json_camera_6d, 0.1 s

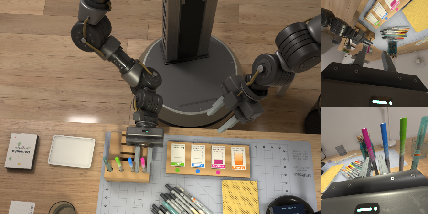R -51 179 1132, -6 92 -38, -100 -5 3, 22. L 148 34 1009, -51 56 66, 45 82 -35, 44. Camera 1221, -1 -39 -92
{"right": {"position": [-0.051, 0.179, 1.132], "rotation": [-0.005, -0.377, -0.926, -0.998, -0.051, 0.026], "gripper": 0.022}, "left": {"position": [0.148, 0.034, 1.009], "rotation": [0.736, -0.116, 0.667, 0.449, 0.821, -0.353], "gripper": 0.044}}

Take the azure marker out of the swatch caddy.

{"right": {"position": [-0.051, 0.174, 1.134], "rotation": [-0.004, -0.378, -0.926, -0.998, -0.051, 0.025], "gripper": 0.022}, "left": {"position": [0.148, 0.034, 1.009], "rotation": [0.735, -0.114, 0.668, 0.449, 0.821, -0.354], "gripper": 0.044}}
